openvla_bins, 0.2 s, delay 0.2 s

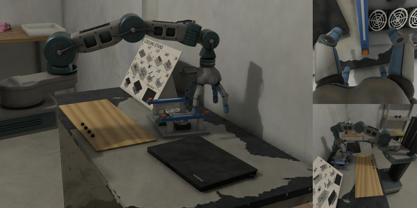R 193 5 1639, 0 95 32, 56 -26 79, 156, tips 0 -88 158, 88 0 158, 0 87 158, -87 0 157. Base. Camera 641, 1 -95 -32

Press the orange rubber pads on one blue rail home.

108 132 123 128 174 144 248 128 128 128 128 128 128 128 128 128 128 128 128 128 128 128
